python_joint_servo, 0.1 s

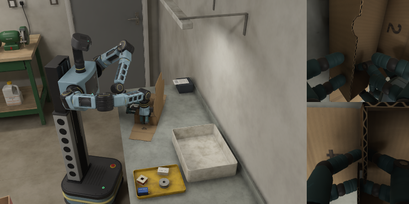R joints 105 23 -112 90 -77 73 152, 490 -71 21, 1 0 -100, -1 100 0, 0, tips 19 0 127, 19 15 129, -19 7 105, -19 -5 105. L joints 127 3 -120 118 -103 69 124, 434 -8 68, 61 8 -79, 78 10 61, 34, tips 18 25 110, 19 -25 110, -19 -25 109, -19 25 109. Torso joints 635. Base. Camera 903 -1667 1222, -18 83 -53, 98 20 -2
right.servo_j([1.828, 0.405, -1.959, 1.578, -1.340, 1.281, 2.652])
right.gripper.move(0.000)
right.move_thumb(0.019, 0.000, 0.127)
right.move_index(0.019, 0.015, 0.129)
right.move_middle(-0.019, 0.007, 0.105)
right.move_ring(-0.019, -0.005, 0.105)
left.servo_j([2.217, 0.044, -2.089, 2.052, -1.796, 1.196, 2.157])
left.gripper.move(0.034)
left.move_thumb(0.018, 0.025, 0.110)
left.move_index(0.019, -0.025, 0.110)
left.move_middle(-0.019, -0.025, 0.109)
left.move_ring(-0.019, 0.025, 0.109)
torso.move(0.635)
base.move(0.000, 0.000, 0.000)

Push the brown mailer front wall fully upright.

right.servo_j([1.810, 0.398, -1.965, 1.561, -1.333, 1.282, 2.639])
right.move_index(0.019, 0.003, 0.126)
right.move_middle(-0.019, -0.012, 0.089)
right.move_ring(-0.019, 0.013, 0.089)
left.servo_j([2.214, 0.043, -2.091, 2.045, -1.796, 1.195, 2.156])
left.move_middle(-0.019, -0.022, 0.107)
left.move_ring(-0.019, 0.025, 0.110)
